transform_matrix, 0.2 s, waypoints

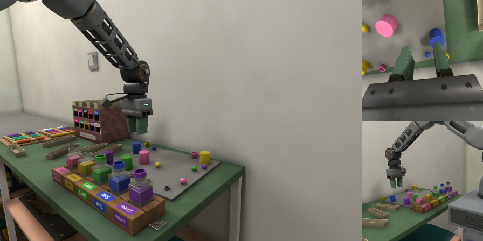R 579 116 100, -1 0 -100, 2 100 0, 35. Base. Camera 143 -418 250, 77 61 -18, 62 -78 -1
matrix: -1.000 0.024 -0.010 0.579 0.024 1.000 -0.001 0.116 0.010 -0.001 -1.000 0.100; gripper: 0.035
base: 0.000 0.000 0.000

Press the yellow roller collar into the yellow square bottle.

matrix: -1.000 0.015 0.000 0.624 0.015 1.000 0.002 0.140 0.000 0.002 -1.000 0.091
